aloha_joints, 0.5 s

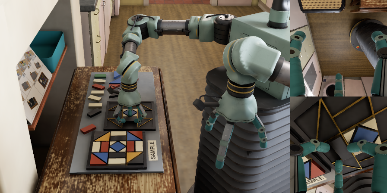R joints 82 54 -98 110 -127 94 30, 450 -278 779, 0 0 -100, -100 0 0, 42, tips 0 -29 133, 25 14 133, -25 15 133. L joints 113 49 -90 101 -120 131 -84, 466 275 1052, 0 0 -100, 0 -100 0, 142, tips 0 82 147, 71 -41 147, -71 -41 147. Torso joints 288. Base. Camera 1002 745 1600, -44 -73 -52, -86 51 1
[1.969, 0.862, -1.568, 1.761, -2.086, 2.287, -1.464, 1.00, 0.000, 0.082, 0.147, 0.071, -0.041, 0.147, -0.071, -0.041, 0.147, 1.438, 0.936, -1.707, 1.926, -2.221, 1.636, 0.516, 0.29, 0.000, -0.029, 0.133, 0.025, 0.014, 0.133, -0.025, 0.015, 0.133, 0.288, 0.000, 0.000, 0.000]

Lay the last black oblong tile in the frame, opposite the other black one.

[1.969, 0.861, -1.568, 1.760, -2.086, 2.287, -1.464, 1.00, 0.000, 0.082, 0.147, 0.071, -0.041, 0.147, -0.071, -0.041, 0.147, 1.509, 0.961, -1.742, 1.799, -2.149, 1.630, 0.147, 0.29, 0.000, -0.029, 0.133, 0.025, 0.014, 0.133, -0.025, 0.015, 0.133, 0.288, 0.000, 0.000, 0.000]
